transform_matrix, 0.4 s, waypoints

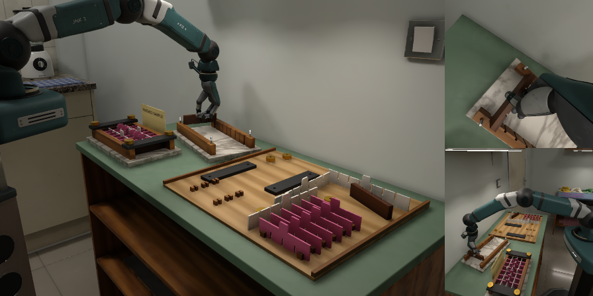R 679 -89 898, -52 34 -79, 65 -44 -62, 0, tips 44 58 113, 19 43 117, 5 40 110. Base. Camera -439 -881 1254, 80 50 -33, 52 -85 -1
matrix: 0.556 0.650 -0.518 0.679 0.831 -0.442 0.338 -0.089 -0.009 -0.618 -0.786 0.898; gripper: 0.000; thumb: 0.044 0.058 0.113; index: 0.019 0.043 0.117; middle: 0.005 0.040 0.110
base: 0.000 0.000 0.000

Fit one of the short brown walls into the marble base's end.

matrix: 0.557 0.651 -0.517 0.678 0.831 -0.442 0.338 -0.089 -0.009 -0.617 -0.787 0.895; thumb: 0.037 0.062 0.113; index: 0.019 0.040 0.116
